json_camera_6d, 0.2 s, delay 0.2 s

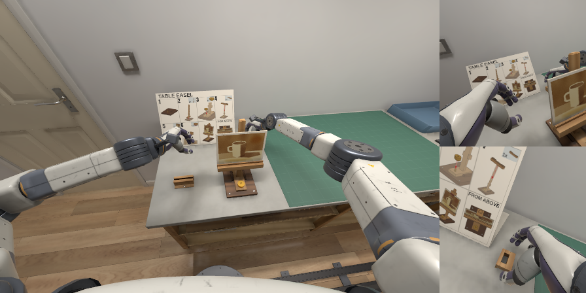R 161 -60 849, -33 68 66, -12 -72 68, 67, tips 15 6 125, 24 87 125, 6 88 125, -10 40 66, -21 39 60. L -115 -2 562, 48 39 78, 8 87 -48, 27, tips 15 -26 124, 24 -68 125, 6 -68 125, -10 -40 67, -21 -39 60. Base. Camera 630, 0 -69 -72
{"right": {"position": [0.161, -0.060, 0.849], "rotation": [-0.936, -0.151, -0.317, -0.116, -0.720, 0.685], "gripper": 0.067, "thumb": [0.015, 0.006, 0.125], "index": [0.024, 0.087, 0.125], "middle": [0.006, 0.088, 0.125], "ring": [-0.010, 0.040, 0.066], "little": [-0.021, 0.039, 0.060]}, "left": {"position": [-0.115, -0.002, 0.562], "rotation": [0.874, -0.295, -0.387, 0.080, 0.871, -0.484], "gripper": 0.027, "thumb": [0.015, -0.026, 0.124], "index": [0.024, -0.068, 0.125], "middle": [0.006, -0.068, 0.125], "ring": [-0.010, -0.040, 0.067], "little": [-0.021, -0.039, 0.060]}, "base": [0.000, 0.000, 0.000]}

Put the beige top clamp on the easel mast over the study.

{"right": {"position": [0.155, -0.041, 0.867], "rotation": [-0.935, -0.147, -0.322, -0.122, -0.719, 0.685], "gripper": 0.053, "thumb": [0.015, 0.012, 0.125], "index": [0.024, 0.079, 0.125], "middle": [0.006, 0.080, 0.125], "ring": [-0.010, 0.040, 0.066], "little": [-0.021, 0.039, 0.059]}, "left": {"position": [-0.115, -0.002, 0.562], "rotation": [0.874, -0.295, -0.387, 0.080, 0.871, -0.484], "gripper": 0.027, "thumb": [0.015, -0.026, 0.124], "index": [0.023, -0.068, 0.125], "middle": [0.006, -0.068, 0.125], "ring": [-0.010, -0.040, 0.067], "little": [-0.021, -0.039, 0.060]}, "base": [0.000, 0.000, 0.000]}
